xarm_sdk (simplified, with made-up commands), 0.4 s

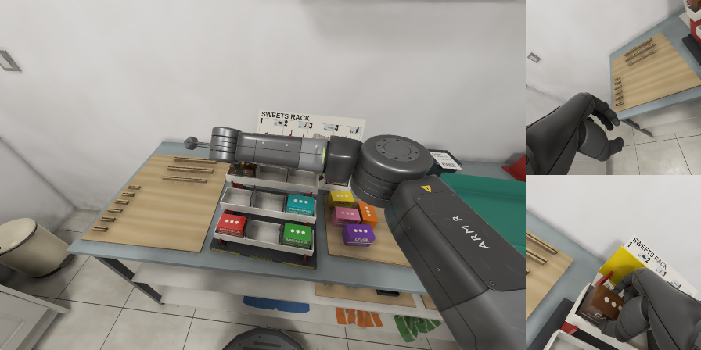R 561 119 204, 19 -2 -98, 98 -11 19, 28, tips 16 17 124, 16 75 125, 6 45 63, -10 43 56, -22 42 51. L 167 481 291, 0 0 -100, -96 -29 0, 18, tips 13 -29 124, 21 -62 125, 4 -62 125, -10 -40 66, -22 -39 60. Base. Camera 86 11 610, 73 7 -68, 9 -100 0
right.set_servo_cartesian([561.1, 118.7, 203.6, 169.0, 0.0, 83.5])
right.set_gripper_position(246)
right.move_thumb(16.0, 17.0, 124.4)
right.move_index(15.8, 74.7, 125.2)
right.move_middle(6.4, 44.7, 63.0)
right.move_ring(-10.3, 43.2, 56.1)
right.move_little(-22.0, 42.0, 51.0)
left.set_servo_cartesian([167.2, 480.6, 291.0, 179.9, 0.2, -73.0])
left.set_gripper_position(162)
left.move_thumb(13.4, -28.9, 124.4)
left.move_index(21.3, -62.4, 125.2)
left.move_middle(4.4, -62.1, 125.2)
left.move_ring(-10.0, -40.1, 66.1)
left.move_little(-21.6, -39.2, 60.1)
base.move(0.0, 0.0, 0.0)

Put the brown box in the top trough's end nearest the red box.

right.set_servo_cartesian([560.5, 119.0, 203.9, 169.0, 0.0, 83.5])
right.set_gripper_position(271)
right.move_thumb(15.9, 14.4, 124.3)
right.move_index(15.7, 76.9, 125.3)
right.move_middle(6.4, 44.7, 62.9)
right.move_ring(-10.7, 42.7, 55.5)
right.move_little(-21.6, 42.0, 51.1)
left.set_servo_cartesian([167.2, 480.8, 290.9, 180.0, 0.2, -73.0])
left.move_thumb(14.0, -28.9, 124.5)
left.move_index(21.4, -62.4, 125.2)
left.move_middle(4.7, -62.5, 125.2)
left.move_ring(-9.8, -40.2, 66.6)
left.move_little(-21.4, -39.3, 60.1)
base.move(0.0, -0.1, 0.0)
